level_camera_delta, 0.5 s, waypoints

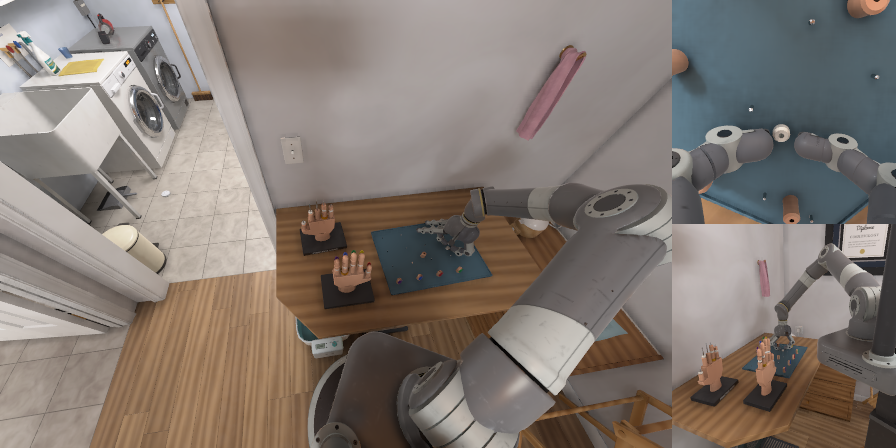R 453 856 510, -3 100 2, -69 -3 72, 17, tips 0 -21 158, 30 124 157, 0 19 160, -30 122 159. Base. Head 20 54. Camera 879, 0 81 59, 100 0 0

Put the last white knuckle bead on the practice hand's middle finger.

R501507499500500499494t500504500i500500500m500495500r500502498 B500500500
